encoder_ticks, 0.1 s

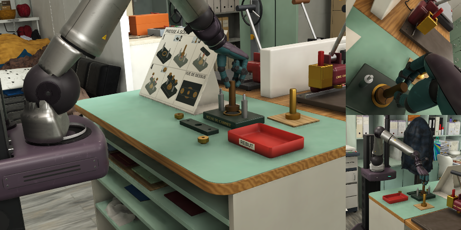R joints 17 38 51 95 -70 38 64, 607 176 122, 0 0 -100, 100 9 0, 12, tips 15 32 124, 24 60 125, 6 60 125, -10 42 57, -22 42 51. Torso joints 621. Camera -53 -908 382, 38 89 -27, 91 -41 -7
2241,2481,2625,3133,1250,2480,2772,12,15,32,124,24,60,125,6,60,125,-10,42,57,-22,42,51,621

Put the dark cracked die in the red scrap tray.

2290,2421,2681,3106,1338,2560,2730,0,16,49,118,22,51,122,6,52,121,-11,42,56,-22,42,51,621
